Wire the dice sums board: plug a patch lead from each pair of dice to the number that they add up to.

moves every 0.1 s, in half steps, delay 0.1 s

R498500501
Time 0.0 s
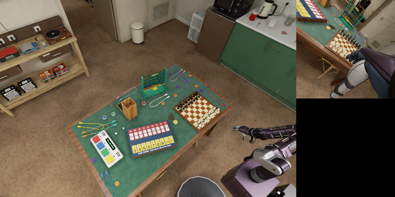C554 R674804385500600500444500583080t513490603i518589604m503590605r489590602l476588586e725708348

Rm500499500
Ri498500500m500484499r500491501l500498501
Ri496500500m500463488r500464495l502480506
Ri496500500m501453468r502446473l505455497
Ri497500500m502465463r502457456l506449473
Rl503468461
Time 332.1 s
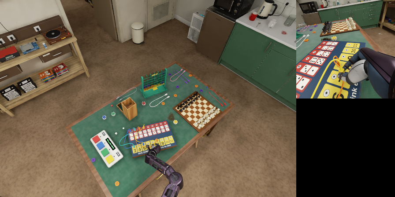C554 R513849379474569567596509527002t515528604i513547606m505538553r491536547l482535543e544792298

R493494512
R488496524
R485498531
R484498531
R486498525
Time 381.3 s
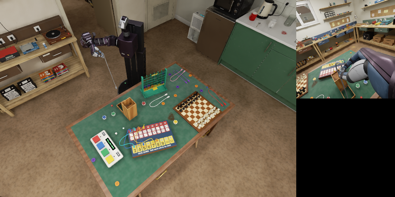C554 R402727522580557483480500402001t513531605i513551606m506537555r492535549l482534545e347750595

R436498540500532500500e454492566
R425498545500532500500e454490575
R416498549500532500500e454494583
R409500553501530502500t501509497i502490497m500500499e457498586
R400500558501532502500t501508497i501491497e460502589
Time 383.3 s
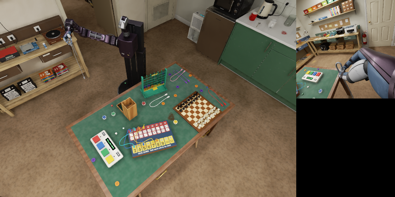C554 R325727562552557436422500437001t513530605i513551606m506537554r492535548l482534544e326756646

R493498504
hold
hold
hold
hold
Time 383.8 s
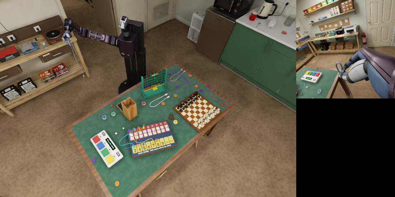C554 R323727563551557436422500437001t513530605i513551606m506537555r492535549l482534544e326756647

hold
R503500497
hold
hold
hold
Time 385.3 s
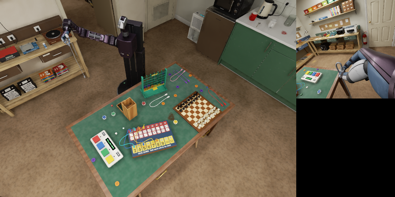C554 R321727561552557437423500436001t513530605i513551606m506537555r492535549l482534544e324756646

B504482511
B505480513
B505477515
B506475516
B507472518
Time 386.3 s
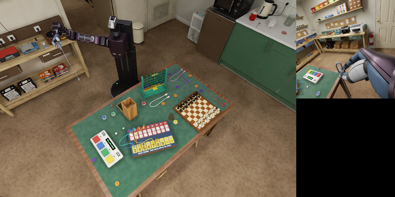C554 R306727549559557443431500428001t513530605i513551606m506537555r492535549l482534544e299756634

B510458527
B511456529
B512454530
B512452531
B512450532
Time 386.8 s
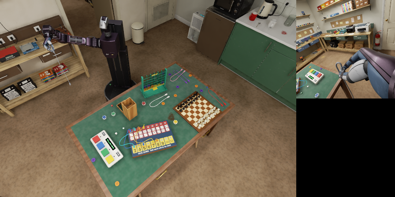C554 R293727536565557450439500421001t513530605i513551606m506537555r492535549l482534544e279756621

B513448534
B514447535
B514445536
B515443537
B515442538
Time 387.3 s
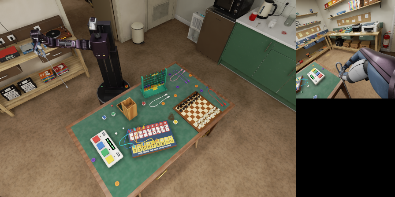C554 R279727518571557459450500413001t513530605i513551606m506537555r492535549l482534544e251756598

B516439539
B515439539
B516438540
B516437541
B517436542
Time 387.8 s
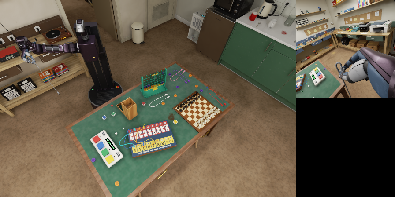C554 R267727500576557468461500408001t513530605i513551606m506537555r492535549l482534544e232756578

B517436543
B518434544
B517433543
B517433543
B518432544
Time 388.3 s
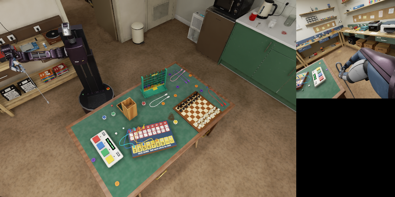C554 R257727475580557480476500403001t513530605i513551606m506537555r492535549l482534544e211756548

B518432544
B518431545
B518431546
B518432545
B518431545
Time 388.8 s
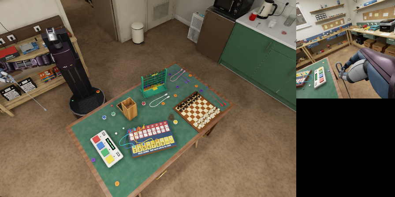C554 R251727449582557493492500400001t513530605i513551606m506537555r492535549l482534544e193756513

B518432544
B518431545
B518433543
B518433544
B517434543
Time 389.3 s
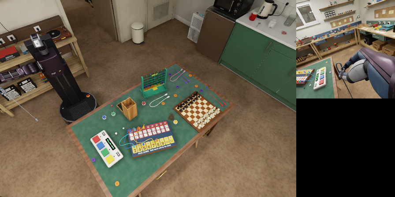C554 R248727422582557506508500400001t513530605i513551606m506537555r492535549l482534544e182756476

B517434544
B517434542
B517436541
B517436542
B516438541
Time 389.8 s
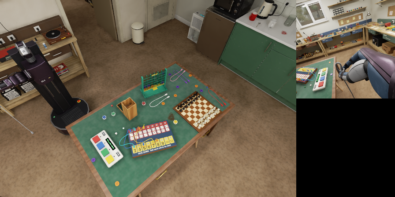C554 R250727396580557519523500403001t513530605i513551606m506537555r492535549l482534544e176756439

B515439540
B515440539
B515441538
B515443537
B514445536
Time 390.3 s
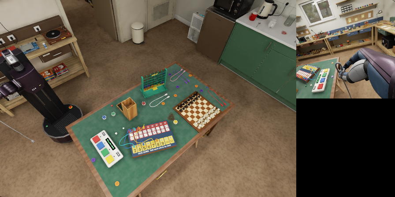C554 R255727373577557530536500407001t513530605i513551606m506537555r492535549l482534544e176756404

B514447535
B513449533
B512451532
B512452531
B511454530
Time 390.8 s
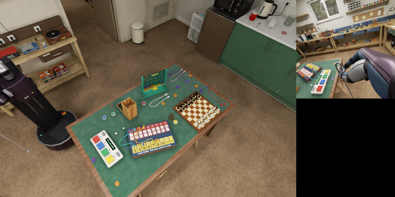C554 R263727353572557539547500412001t513530605i513551606m506537555r492535549l482534544e180756375

B511456528
B510459527
B510460526
B509463524
B508465522
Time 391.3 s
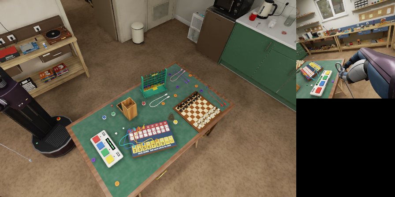C554 R270727338568557546555500417001t513530605i513551606m506537555r492535549l482534544e186756351

B508467521
B507470520
B507473518
B506475516
B505477514
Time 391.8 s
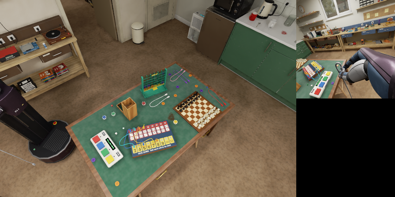C554 R277727328565557550561500421001t513530605i513551606m506537555r492535549l482534544e192756334

B504480513
B504483511
B504486510
B503488508
B502491506
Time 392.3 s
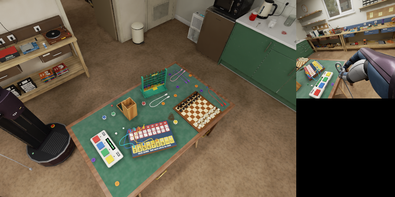C554 R281727322563557553564500424001t513530605i513551606m506537555r492535549l482534544e196756324

B501494504
B501497502
B500498502
B501496504
B501492508
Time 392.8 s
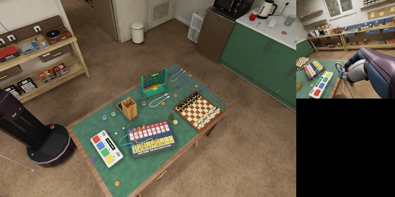C554 R282727321562557554565500424001t513530605i513551606m506537555r492535549l482534544e197756321

B502488512
B503483517
B504478522
B505474527
B506470532
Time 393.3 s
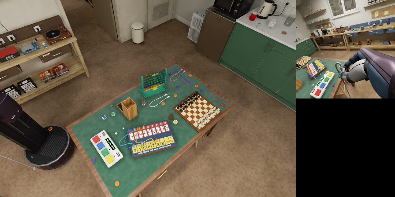C554 R288727318559557557570500428001t513530605i513551606m506537555r492535549l482534544e202756314

B507466536
B507462539
B508458543
B509455547
B511452550
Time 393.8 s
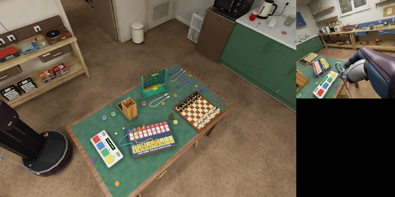C554 R302727313550557565579500438001t513530605i513551606m506537555r492535549l482534544e217756298

B511449554
B512446557
B512444559
B513441561
B514439563
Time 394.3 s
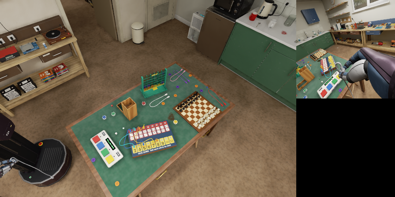C554 R324727309537557573589500455001t513530605i513551606m506537555r492535549l482534544e243756278

B515437566
B514437567
Rt500508497 B514435568
B515434569
B516433570
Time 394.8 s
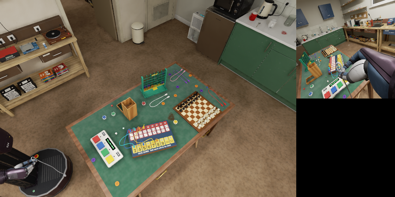C554 R353727311516557580598500480001t512531604i513551606m506537555r492535549l482534544e287756259

B515433570
B515433570
B515436568
B515436568
B514437566
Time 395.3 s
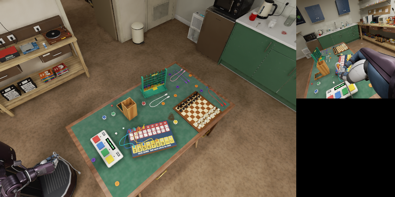C554 R377727318498557582600500502001t512531604i513551606m506537555r492535549l482534544e320756253

B514437565
B514440563
B513441562
B512443560
B512446557
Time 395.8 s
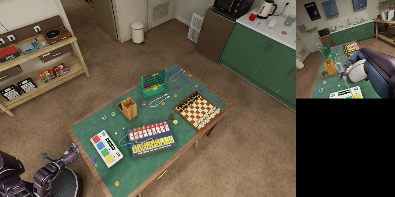C554 R399727331479557579597500525001t512531604i513551606m506537555r492535549l482534544e358756255

B511450553
B510452550
B509455546
B508459542
B508463539
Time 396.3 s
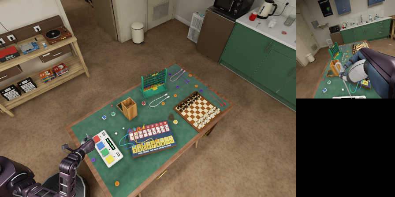C554 R414727345465557574591500542001t512531604i513551606m506537555r492535549l482534544e389756263

B507466535
B506470531
B504475526
B504479522
B503484517
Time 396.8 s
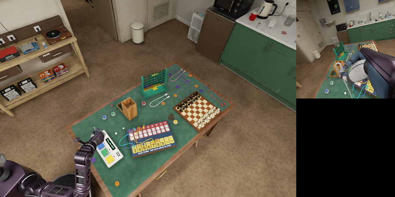C554 R423727355457557570585500552001t512531604i513551606m506537555r492535549l482534544e407756271

Rt502508498 B502488513
B501493508
hold
hold
hold
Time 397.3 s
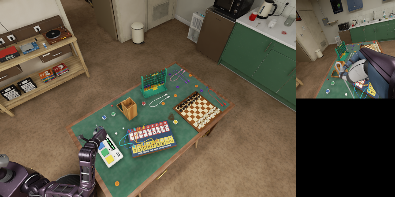C554 R424727358455557569584500555001t513531605i513551606m506537555r492535549l482534544e413756274

hold
hold
hold
B499498501
B495495504
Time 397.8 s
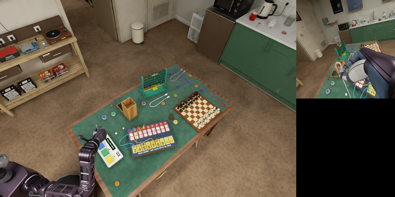C554 R424727358455557569584500555001t513531605i513551606m506537555r492535549l482534544e413756274

B491491507
B486486511
B482481514
B478477517
B473473520
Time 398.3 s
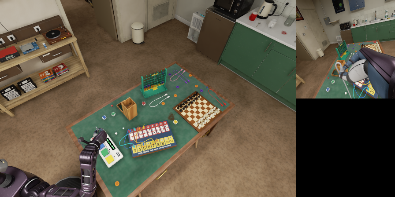C554 R425727353452557567581500558001t513531605i513551606m506537555r492535549l482534544e417756269

B470470523
B466465527
B463462529
B459458531
B457454534
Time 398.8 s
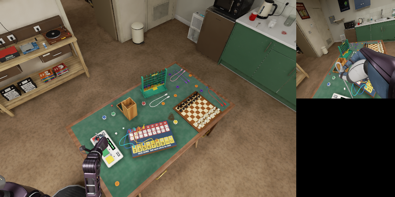C554 R427727343447557562576500565001t513531605i513551606m506537555r492535549l482534544e425756260

B455452536
B453450537
B450448539
B449445540
B448444541
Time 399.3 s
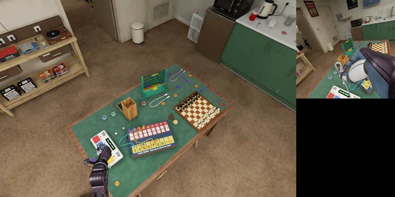C554 R433727328439557555567500574001t513531605i513551606m506537555r492535549l482534544e442756246

B447443542
B446444542
B447444542
B446442543
B447443542
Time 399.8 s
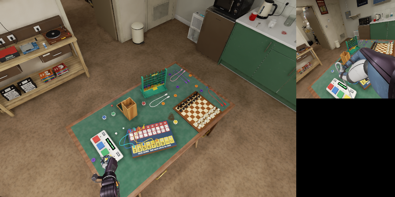C554 R441727312432557545555500583001t513531605i513551606m506537555r492535549l482534544e462756232

B448445541
B450447540
B452449538
B452450537
B455452535
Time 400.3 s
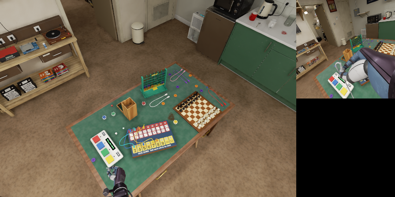C554 R452727298426557535543500590001t513531605i513551606m506537555r492535549l482534544e484756222

B458455533
B461459531
B464463528
B467466526
B470470522
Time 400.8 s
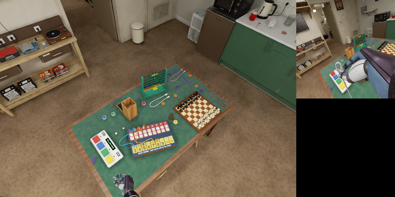C554 R461727288422557527532500595001t513531605i513551606m506537555r492535549l482534544e502756216

B474474519
B480479516
B484484513
B488488509
B492492506
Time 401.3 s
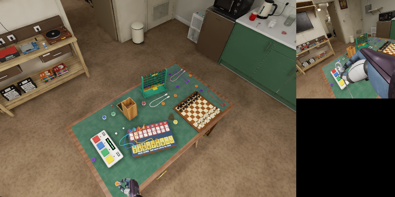C554 R467727283421557522527500596001t513531605i513551606m506537555r492535549l482534544e513756213

hold
hold
hold
hold
hold
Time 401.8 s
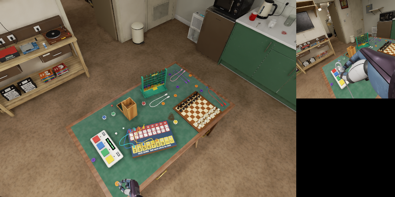C554 R467727283421557521526500597001t513531605i513551606m506537555r492535549l482534544e515756213

hold
hold
hold
hold
hold
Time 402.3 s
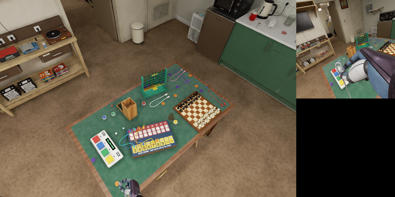C554 R467727283421557521526500597001t513531605i513551606m506537555r492535549l482534544e515756213

hold
hold
B500497501
B499494503
B498490504
